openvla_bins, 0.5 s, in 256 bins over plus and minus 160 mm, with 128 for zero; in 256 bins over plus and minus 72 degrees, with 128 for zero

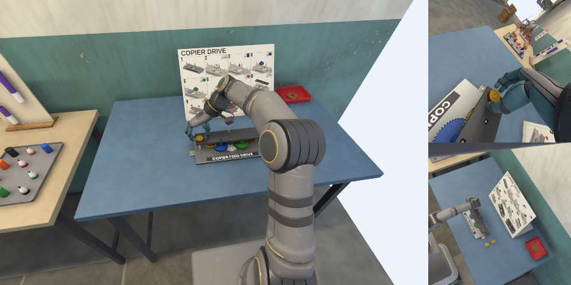R -55 -19 701, 0 68 73, -99 8 -7, 32, tips 13 17 105, 20 61 105, 5 61 105. Base. Head -9 47. Camera 573, 0 -69 -73

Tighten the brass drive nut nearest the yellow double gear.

128 128 129 128 98 96 101 128 128 128 128 128 128 128 128 128 128 128 128 128 128
